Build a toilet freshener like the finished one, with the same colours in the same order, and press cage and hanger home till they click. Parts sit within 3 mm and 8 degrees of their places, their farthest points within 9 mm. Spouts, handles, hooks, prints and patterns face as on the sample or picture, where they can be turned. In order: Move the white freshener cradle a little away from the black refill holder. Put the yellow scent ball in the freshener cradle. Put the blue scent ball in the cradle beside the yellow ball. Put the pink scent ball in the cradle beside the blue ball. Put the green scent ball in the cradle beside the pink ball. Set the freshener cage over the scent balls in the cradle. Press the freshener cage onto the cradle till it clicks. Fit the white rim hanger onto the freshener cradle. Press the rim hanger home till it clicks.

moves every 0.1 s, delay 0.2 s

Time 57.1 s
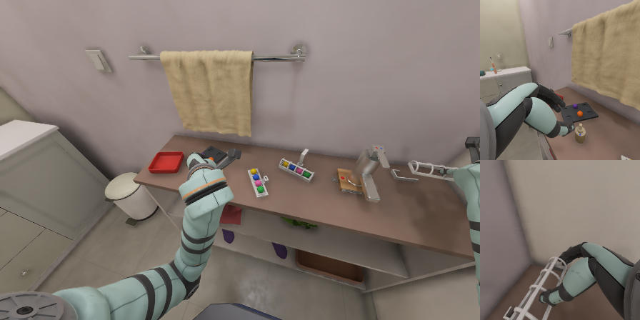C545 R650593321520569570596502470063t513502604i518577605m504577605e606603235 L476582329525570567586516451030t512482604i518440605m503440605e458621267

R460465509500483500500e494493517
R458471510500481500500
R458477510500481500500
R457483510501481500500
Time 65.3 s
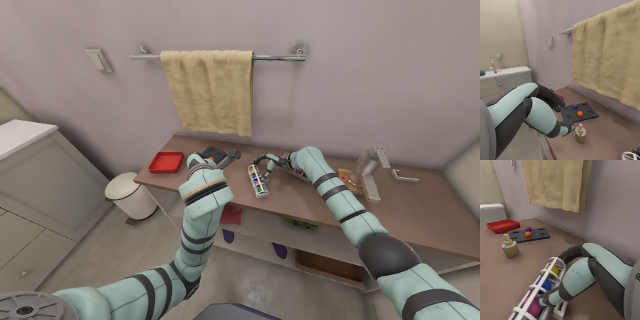C545 R513622354432571482475501597071t512497604i518582605m504582605e569594269 L476582329525570567586516451030t512482604i518440605m503440605e458621267

R503492499
R505487499501499499500m500501500
R504484496502499497500t501500500
R501484491503499495500
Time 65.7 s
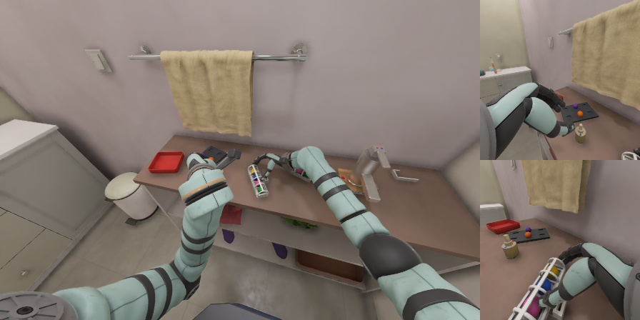C545 R514621354432571482476501597072t512497604i518582605m504582605e569594269 L476582329525570567586516451030t512482604i518440605m503440605e459621267

R497488485505498493500e513502495
R493493482506497492500e512504494
R492495484506497493500t500499500
R493496488505498494500
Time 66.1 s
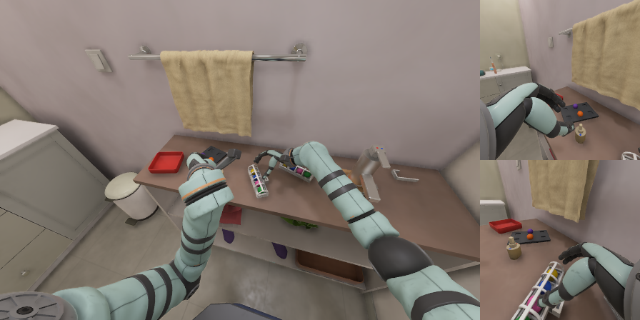C545 R515616351438577485473498596073t512497604i518582605m504582605e574594267 L476582329525570567586516451030t512482604i518440605m503440605e458621267

R495496491503498496500
R497497493502499498500
hold
hold
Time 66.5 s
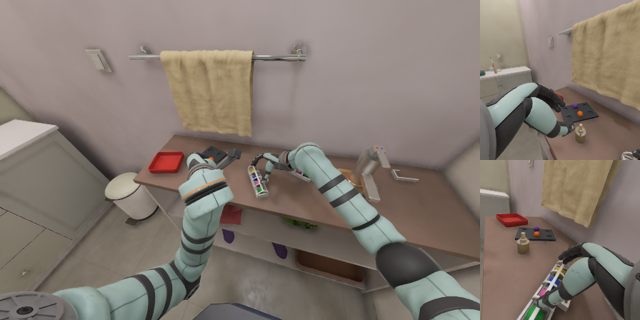C545 R512614346446583489470493595074t512496604i518582605m504582605e577596265 L476582329525570567586516451030t512482604i518440605m503440605e458621267

hold
hold
hold
R499501499499499499500
R499504499
